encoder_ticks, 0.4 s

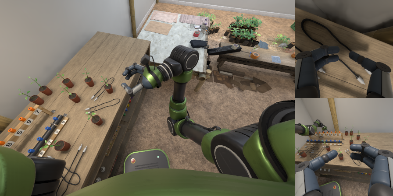R joints -8 22 140 104 -109 84, 386 50 1272, 24 92 -31, 97 -26 0, 27, tips 0 -23 129, 12 22 131, -12 22 131. L joints 81 51 39 35 -78 81, 244 918 887, -6 25 -97, 98 -15 -10, 21, tips 0 20 131, 12 -18 130, -12 -18 131. Torso joints 618. Base. Camera 100 -4 1608, 51 -7 -86, -13 -99 0
1960,2304,3636,3227,810,2999,27,0,-23,129,12,22,131,-12,22,131,2965,2625,2491,2446,1156,2973,21,0,20,131,12,-18,130,-12,-18,131,618,0,0,2048

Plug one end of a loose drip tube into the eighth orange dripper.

1960,2303,3636,3227,810,2998,28,0,-23,130,12,22,131,-12,22,131,2965,2622,2516,2442,1138,2987,20,0,19,130,12,-18,130,-12,-18,131,618,0,0,2048
